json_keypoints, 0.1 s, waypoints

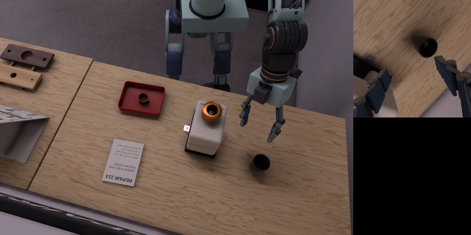R 597 89 176, 37 3 -93, 69 66 30, 80. Base. Camera 854 -179 820, -42 4 -91, 4 100 3
{"arm": {"points": [552.8, 84.9, 287.4, 562.2, 56.0, 161.0, 631.6, 122.1, 190.8]}, "base": [0.0, 0.0, 0.000]}

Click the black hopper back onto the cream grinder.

{"arm": {"points": [561.3, 99.1, 257.0, 601.5, 58.3, 140.0, 626.3, 154.7, 158.9]}, "base": [0.2, 0.2, 0.000]}
